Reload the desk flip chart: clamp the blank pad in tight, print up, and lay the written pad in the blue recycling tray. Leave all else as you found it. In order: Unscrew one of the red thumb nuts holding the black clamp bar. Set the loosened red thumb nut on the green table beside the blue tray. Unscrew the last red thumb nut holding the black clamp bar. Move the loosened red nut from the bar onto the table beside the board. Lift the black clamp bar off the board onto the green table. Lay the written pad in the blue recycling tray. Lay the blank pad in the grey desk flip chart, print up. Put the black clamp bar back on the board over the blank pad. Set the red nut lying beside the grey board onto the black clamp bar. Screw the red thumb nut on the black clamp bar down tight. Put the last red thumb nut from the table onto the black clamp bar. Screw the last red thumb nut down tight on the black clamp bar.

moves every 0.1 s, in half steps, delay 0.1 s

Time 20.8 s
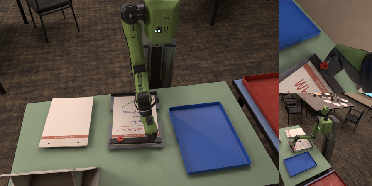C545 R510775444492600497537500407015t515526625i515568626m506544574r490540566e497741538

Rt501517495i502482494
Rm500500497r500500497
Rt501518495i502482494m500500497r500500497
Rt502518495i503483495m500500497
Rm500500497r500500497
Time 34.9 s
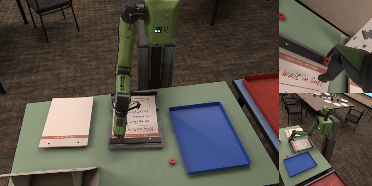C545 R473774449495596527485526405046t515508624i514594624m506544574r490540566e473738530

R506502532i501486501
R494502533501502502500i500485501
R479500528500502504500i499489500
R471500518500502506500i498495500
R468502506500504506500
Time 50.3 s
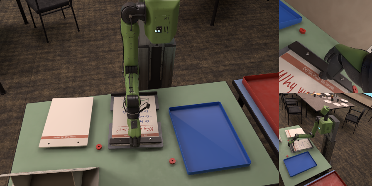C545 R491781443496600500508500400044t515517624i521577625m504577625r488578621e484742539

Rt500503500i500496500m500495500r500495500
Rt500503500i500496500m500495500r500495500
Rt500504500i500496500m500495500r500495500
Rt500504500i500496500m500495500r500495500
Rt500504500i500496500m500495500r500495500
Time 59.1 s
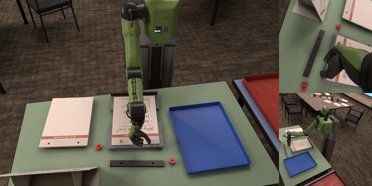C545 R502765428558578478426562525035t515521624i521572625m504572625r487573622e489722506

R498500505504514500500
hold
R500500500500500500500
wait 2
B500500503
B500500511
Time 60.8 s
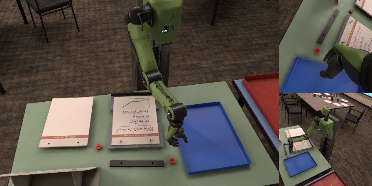C545 R552765429562578495422562506035t515521624i521572625m504572625r487573622e516722498

R501500502 B500500580
B499500581
B499500581
B500500580
B500500578
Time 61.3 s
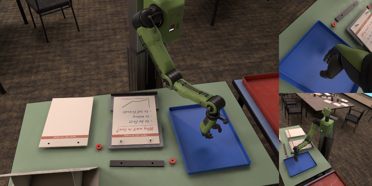C545 R598765444560578514424562482035t515521624i521572625m504572625r487573622e542722500

B499500575
B499500571
B500500566
B500500560
R500500500 B499500553
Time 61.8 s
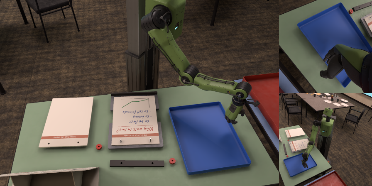C545 R634765469554578530431562462035t515521624i521572625m504572625r487573622e565722507

B499500545
R498498501 B500500537
B500500529
B500500520
R499500498 B500500511
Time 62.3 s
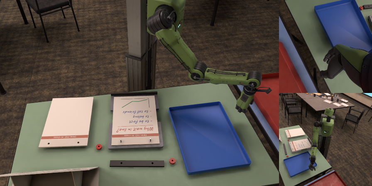C545 R652765489548579539439562451035t515521624i521572625m504572625r487573622e578722516

B498500503
B493500500
B485501500
B476500501
B468500503
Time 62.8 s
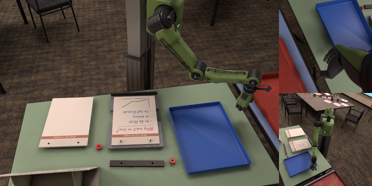C545 R650765491548579539439562451035t515521624i521572625m504572625r487573622e575722517

B460500503
B453500502
B447500503
B442500502
B438500502
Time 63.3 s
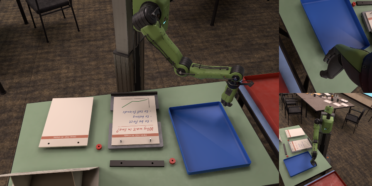C545 R629765501548579539439562450035t515521624i521572625m504572625r487573622e555722527

B434500502
B432500502
B430500502
B430500501
B430500501
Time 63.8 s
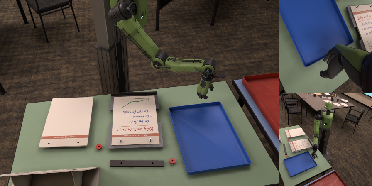C545 R596765517548579539439562450035t515521624i521572625m504572625r487573622e522722542

B433500501
B435499502
B439499501
B444500500
B450500499
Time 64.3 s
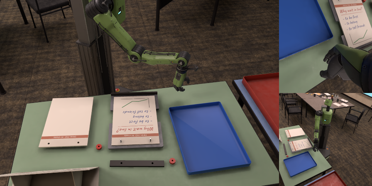C545 R564765533548578540440562450035t515521624i521572625m504572625r487573622e489722557

B457500500
B464500500
B471500500
R502502499 B479500500
B488500500
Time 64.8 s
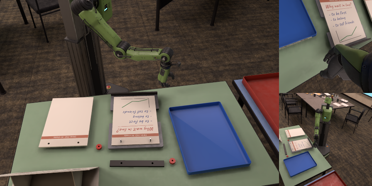C545 R543765541548578539440562450035t515521624i521572625m504572625r487573622e469722566

B496500498
B500500491
B501500479
R497498499 B500500467
R496498500500502500500 B500500456
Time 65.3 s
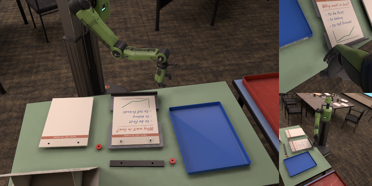C545 R538765540549579538438562451035t515521624i521572625m504572625r487573622e465722566

R497500499 B500500446
B500500438
R500500500 B500500432
B500500427
B500500424
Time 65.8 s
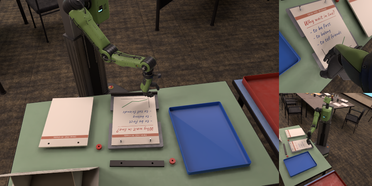C545 R515765515556579527429562466035t515521624i521572625m504572625r487573622e449722557

B500500423
R499500498 B501500424
B501500427
B500500432
B500500438
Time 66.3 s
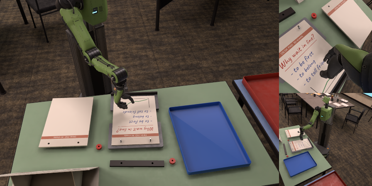C545 R476765491561579510422562487035t515521624i521572625m504572625r487573622e425722550

R501498502 B500500447
B500500456
B500500468
R502500499 B500500479
hold
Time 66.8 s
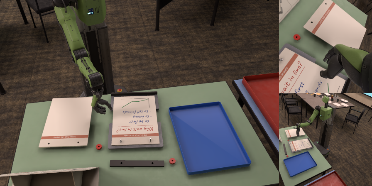C545 R448765482562579498421562502035t515521624i521572625m504572625r487573622e408722550

R503500501
hold
hold
hold
hold
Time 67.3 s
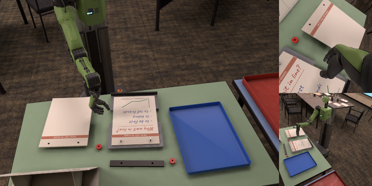C545 R446765482562579497422562503035t515521624i521572625m504572625r487573622e407722550

R506512500
R514528499499500498500
R523544498
R527556498501500497500
R528556500499498496500
